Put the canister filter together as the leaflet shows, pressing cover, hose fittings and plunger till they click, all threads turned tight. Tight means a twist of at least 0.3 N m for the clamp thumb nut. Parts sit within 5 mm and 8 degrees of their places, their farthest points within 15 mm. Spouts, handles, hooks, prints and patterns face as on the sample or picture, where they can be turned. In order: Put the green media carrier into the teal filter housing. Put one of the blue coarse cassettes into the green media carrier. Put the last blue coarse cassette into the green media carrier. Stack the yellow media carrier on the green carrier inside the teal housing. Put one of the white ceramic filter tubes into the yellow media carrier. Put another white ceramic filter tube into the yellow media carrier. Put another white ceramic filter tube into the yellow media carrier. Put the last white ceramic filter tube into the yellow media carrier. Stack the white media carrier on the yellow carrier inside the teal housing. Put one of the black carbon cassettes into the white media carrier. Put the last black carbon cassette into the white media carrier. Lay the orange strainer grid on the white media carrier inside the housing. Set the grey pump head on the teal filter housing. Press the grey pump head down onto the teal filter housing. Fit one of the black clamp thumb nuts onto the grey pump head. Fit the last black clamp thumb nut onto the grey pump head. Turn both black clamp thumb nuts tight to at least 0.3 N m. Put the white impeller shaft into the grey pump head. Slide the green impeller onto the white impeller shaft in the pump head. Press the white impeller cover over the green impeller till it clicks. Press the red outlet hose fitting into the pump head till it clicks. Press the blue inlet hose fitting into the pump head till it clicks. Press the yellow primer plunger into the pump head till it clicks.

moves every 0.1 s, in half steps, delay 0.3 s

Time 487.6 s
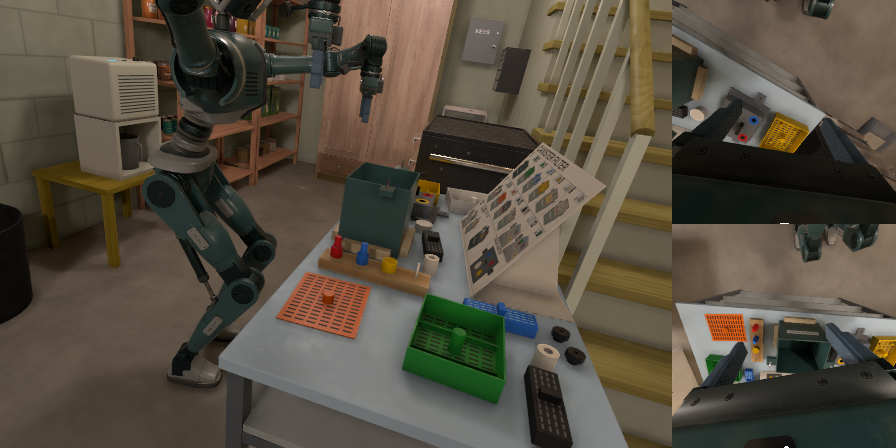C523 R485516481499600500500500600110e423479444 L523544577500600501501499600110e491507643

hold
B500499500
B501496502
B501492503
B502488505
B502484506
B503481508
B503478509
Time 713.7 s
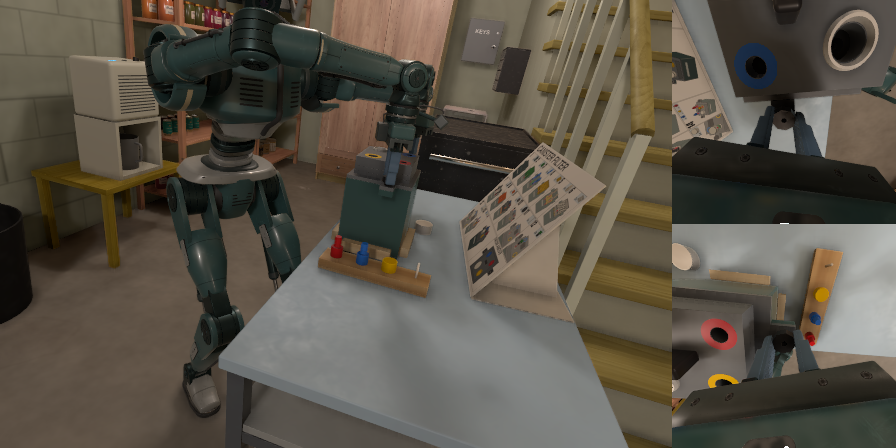C523 R532559458499600500491500400027e460498436 L549559510500600500426500567027e563523582

R501500498500618500500 L499500502500620500500
R501500498498620499500 L499500502500618500500
R501500498498620499500 L499500502500618500500
R501500498500618500500 L499500502500618500500
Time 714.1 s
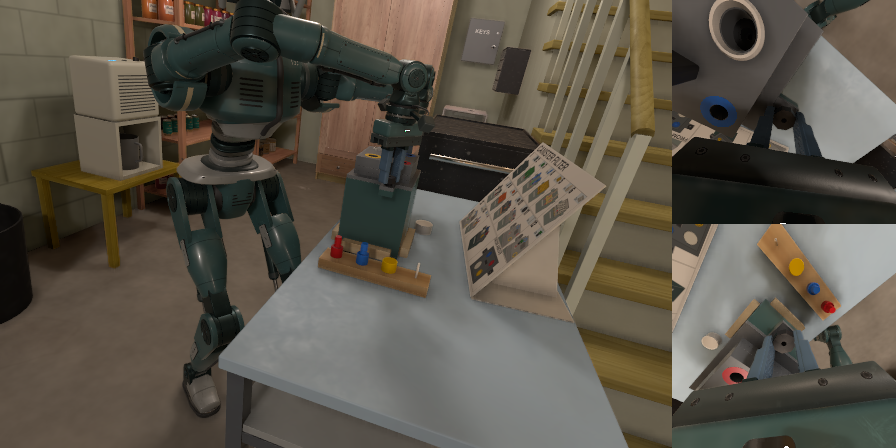C523 R532559458499600500417500445027e460494437 L549559510500600500505500600027e563523582

R501500498500618500500 L499500502500618500500
R501500498498610499510 L499500502500610500510
R501500498498570499508 L499500502500568500508e499492502
R500500500500524500500 L499500502500524500500
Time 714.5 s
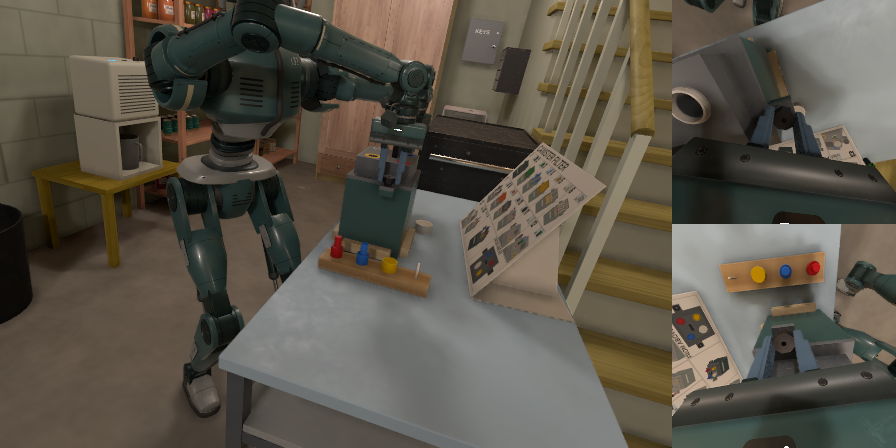C523 R532559458500600500405500531027e460490440 L549559510500600500581500559027e563523582

hold
hold
R500500500500500500500
hold
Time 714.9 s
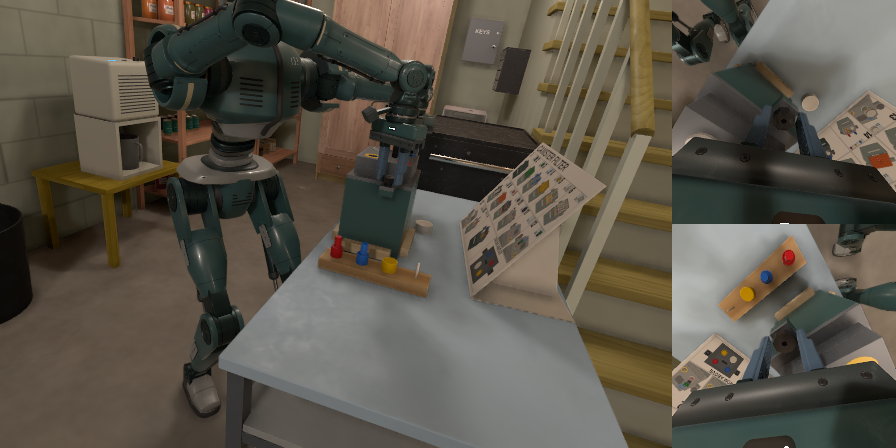C523 R532559457500600500426500567035e460487442 L549559511500600500598500520035e563523583

hold
R500500500500466500500 L501500498500452500500
R500500500500434500500 L501500498500404500500
R500500500500422500500 L500500500500388500500
R500500500500422500500 L500500500500388500500
R502500501500422500500 L500500500500386500500
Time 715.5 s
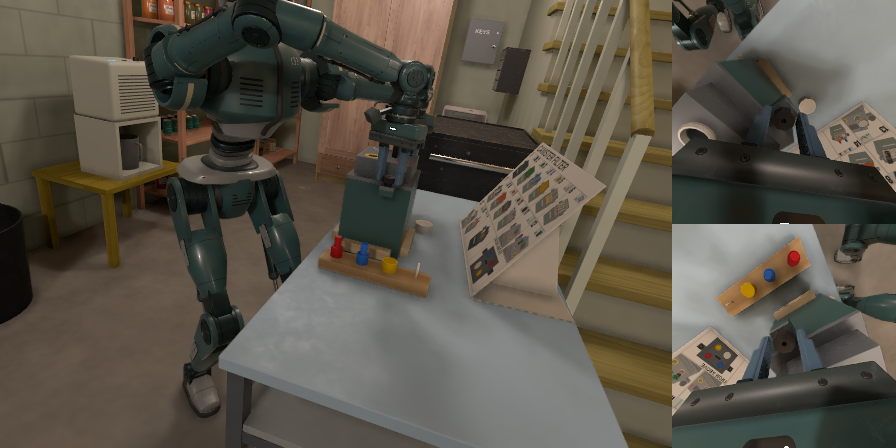C523 R532559458500600500415500553035e460488441 L549559510500600500590500544035e563523582

R500500500500422500500 L500500500500386500500
R500500500500422500500 L500500500500386500500
R500500500500422500500 L500500500500386500500e500494500
R500500500500422500500 L500500500500388500500
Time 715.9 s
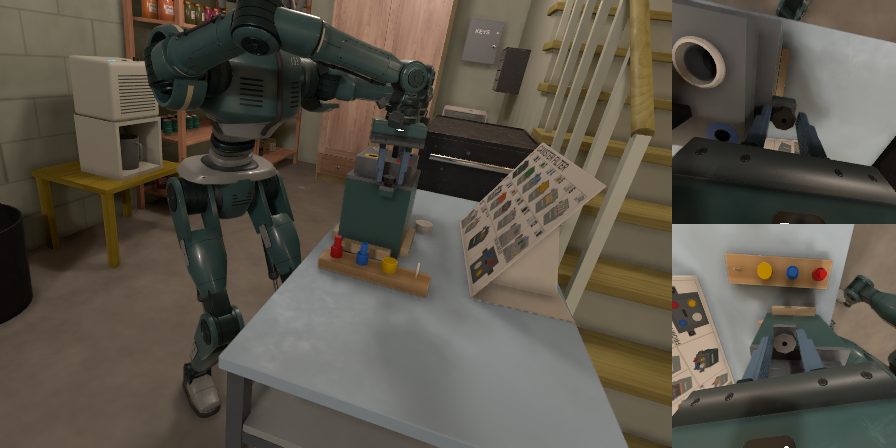C523 R532559458500600500400500497035e460491439 L549559510500600500526500597035e563523582

R500500500500422500500 L500500500498386499500
R500500500498422499500 L500500500498386499500
R500500500500428500483 L500500500500394500483
R500502500500454500500 L500500500500434500500
